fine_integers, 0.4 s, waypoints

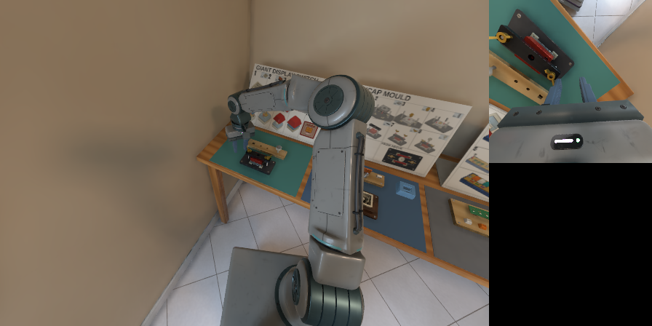R 560 251 71, -1 1 -100, -47 88 2, 35. Base. Camera 1 161 635, 64 8 -76, 13 -99 0
56031,25127,7063,7642,-30409,-221,3465,0,0,0

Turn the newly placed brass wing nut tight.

55257,21560,7050,9204,-30016,-191,3481,-4,0,10
